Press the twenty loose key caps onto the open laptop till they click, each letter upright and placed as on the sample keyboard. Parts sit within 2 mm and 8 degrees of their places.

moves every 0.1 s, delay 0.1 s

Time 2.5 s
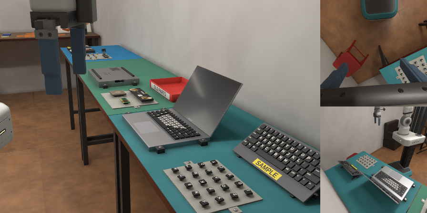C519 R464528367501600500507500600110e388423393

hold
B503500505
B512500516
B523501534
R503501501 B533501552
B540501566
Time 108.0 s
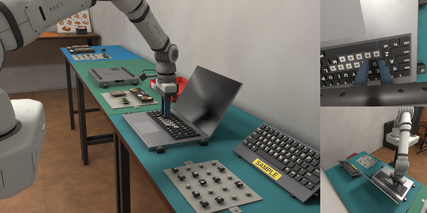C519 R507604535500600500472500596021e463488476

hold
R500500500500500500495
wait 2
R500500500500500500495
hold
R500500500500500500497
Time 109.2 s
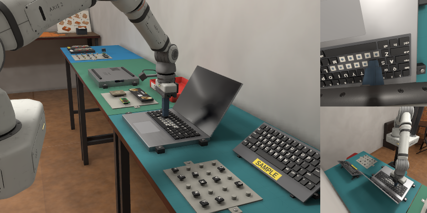C519 R507604535500600500472500596000e463488476

R500505500
R500508500
R500509500
R500510499
hold
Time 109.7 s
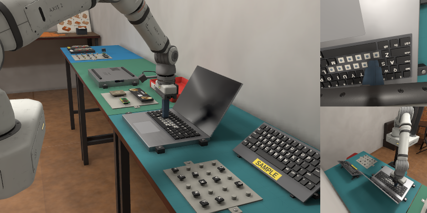C519 R507605536500600500472500596000e464490477

hold
R500500496500499500526
R501491491
R503485479
R505483467500499500500
R507489455
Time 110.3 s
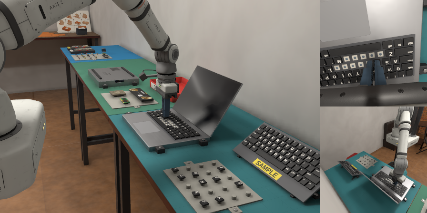C519 R507602532500600500472500596008e464485474

R508495448500498500500
R508498445500498500500
R508499444500498500500
R508499445499498500500
R508499444499498500500
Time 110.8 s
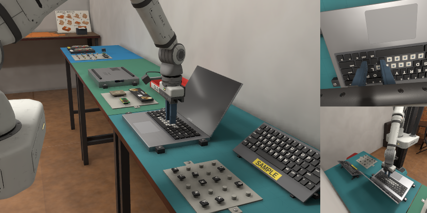C519 R511600506500600501469499595026e468471462

R508500444
R508500444500498501500
R508500445
R508500445499498500500
R508500445499498500500
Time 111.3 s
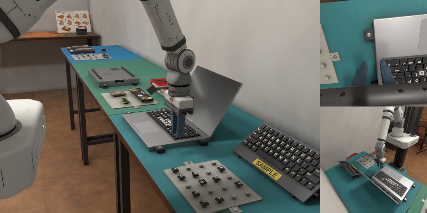C519 R515600477500600501466499594026e473463447

R508500445500498500500
R509499445500498500500
R508499445
R508500445499498500500
R508500444
